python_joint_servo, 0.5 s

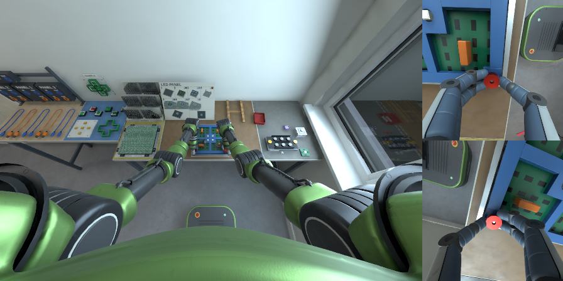R joints -16 32 39 -6 -110 -8, 544 -103 899, 1 -1 -100, 92 40 1, 17, tips 0 -17 145, 12 16 146, -12 19 147. L joints -11 31 41 5 -111 8, 544 118 899, 1 0 -100, -100 6 -1, 17, tips 0 18 145, 12 -16 146, -12 -16 146. Torso joints 827. Base. Head 0 60. Camera 102 1 1815, 50 0 -87, 0 -100 0
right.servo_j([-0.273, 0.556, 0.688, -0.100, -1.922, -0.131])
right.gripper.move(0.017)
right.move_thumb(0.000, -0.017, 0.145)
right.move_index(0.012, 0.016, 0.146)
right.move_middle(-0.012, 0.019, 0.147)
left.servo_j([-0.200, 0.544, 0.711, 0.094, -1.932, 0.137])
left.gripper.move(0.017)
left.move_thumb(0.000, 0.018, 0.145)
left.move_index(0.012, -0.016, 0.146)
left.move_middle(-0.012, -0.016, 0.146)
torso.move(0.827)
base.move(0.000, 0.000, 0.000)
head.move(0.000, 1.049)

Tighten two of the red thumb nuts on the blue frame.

right.servo_j([-0.125, 0.406, 0.938, 0.587, -1.722, 0.989])
right.gripper.move(0.003)
right.move_thumb(0.000, -0.004, 0.139)
right.move_index(0.012, 0.007, 0.143)
right.move_middle(-0.012, 0.006, 0.142)
left.servo_j([-0.347, 0.405, 0.938, -0.592, -1.729, -0.995])
left.gripper.move(0.002)
left.move_thumb(0.000, 0.003, 0.139)
left.move_index(0.012, -0.006, 0.143)
left.move_middle(-0.012, -0.008, 0.143)
head.move(-0.001, 1.049)
